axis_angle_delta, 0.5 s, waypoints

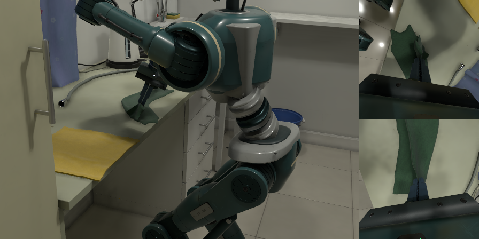R 435 -225 810, 35 16 -92, 84 38 38, 3. L 331 16 812, 36 17 -92, 83 39 39, 3. Base. Camera -459 1154 1299, 46 -81 -37, -87 -50 3

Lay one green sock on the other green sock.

right position: -4.0 -1.8 -3.4; rotation: 0.37 -0.93 -0.01 7.0; gripper: 3.4
left position: -4.0 -1.8 -3.3; rotation: 0.41 -0.91 0.00 7.3; gripper: 3.4
base: 0.0 0.0 0.0
